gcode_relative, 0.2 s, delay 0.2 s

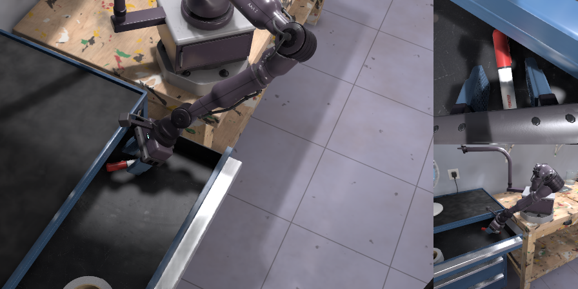R 251 -260 24, -4 -66 -75, -100 7 0, 48. Camera 1080 -469 1290, -52 27 -81, 34 94 9

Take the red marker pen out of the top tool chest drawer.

G91 G1 X0.0 Y0.4 Z-0.2 A0.0 B0.0 C0.0 S8.2
